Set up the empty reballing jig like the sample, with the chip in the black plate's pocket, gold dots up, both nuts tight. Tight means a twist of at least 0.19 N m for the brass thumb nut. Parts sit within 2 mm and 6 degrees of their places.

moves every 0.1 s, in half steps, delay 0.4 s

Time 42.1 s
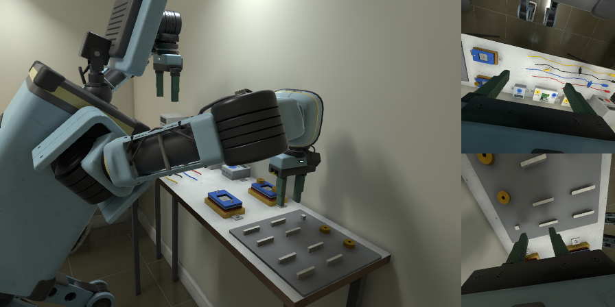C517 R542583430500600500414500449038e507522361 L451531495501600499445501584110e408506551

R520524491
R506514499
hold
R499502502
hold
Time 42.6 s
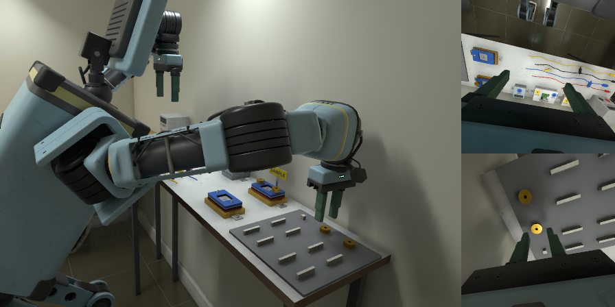C517 R562587421500600500413500451035e510527363 L452531495501600499445501584110e408506551

R500500500
R500502500
R501508503
R501518503
R501526503501500498500
R500526500
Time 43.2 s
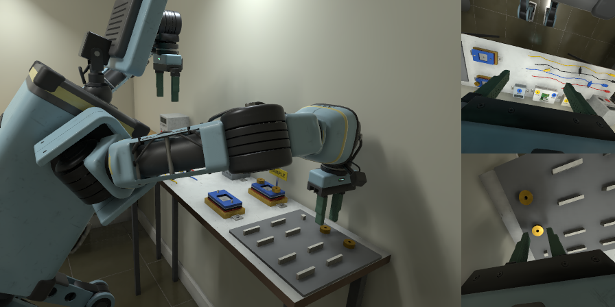C517 R562589421500600500413500451035e510527363 L451531495501600499445501584110e408506551

R500520500
R500512500
hold
hold
R500500500500500500485
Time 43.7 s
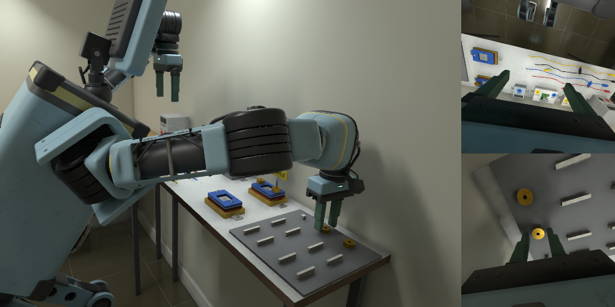C517 R562593422501600500413501451035e511529363 L451531495501600499445501584110e408506551

hold
hold
hold
hold
R500500500500500500495
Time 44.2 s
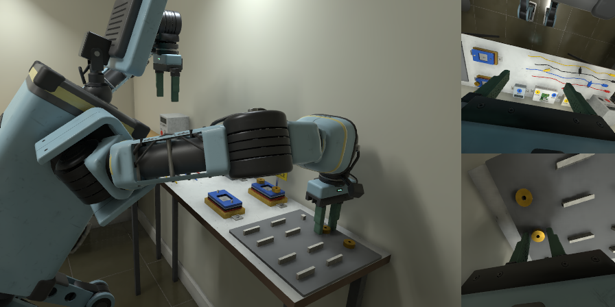C517 R562595422501600500413501451028e511529363 L451531495501600499445501584110e408506551

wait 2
R500486500
R499472502500498500500
R492456505500492500500
R483450508500480500500
R462458519500458500500
R442476527499438502500e495496490
R430490536500424500500
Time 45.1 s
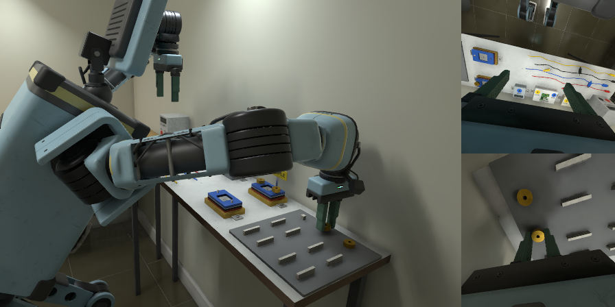C517 R562592422501600500413501451024e510528363 L452531495501600499445501584110e408506551

R424498537500416500500
R422498538500414500500
R420498540500414500500
R420500540499414502500
R422498538501414503500
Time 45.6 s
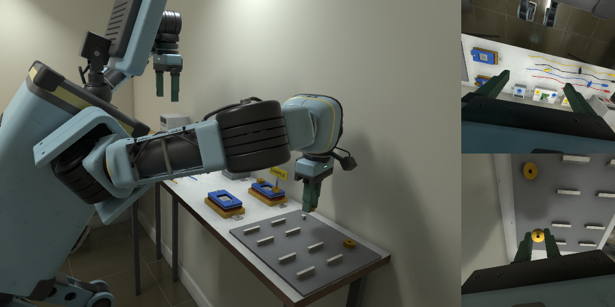C517 R550584428501600500443501418024e509526361 L451531495501600499445501584110e408505551

R422498538501416503500e505498515
R422498538502416501500e508502521
R422500538500414500500
R422500538500414500500
R420498540500414500500
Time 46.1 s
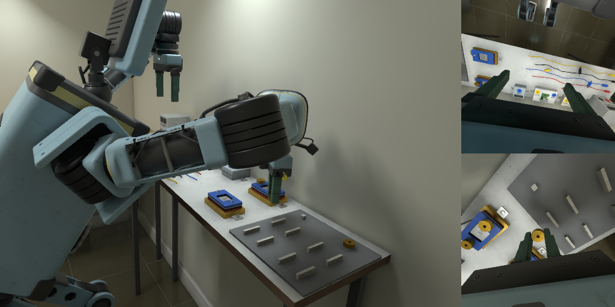C517 R528584438501600500520500402024e508524363 L451531495501600499445501584110e408505551

R423500539502416501500
R432502533501424503500e508498540
R442506527499438502500e509502539
R463508517500460500500
R483508508502480501500
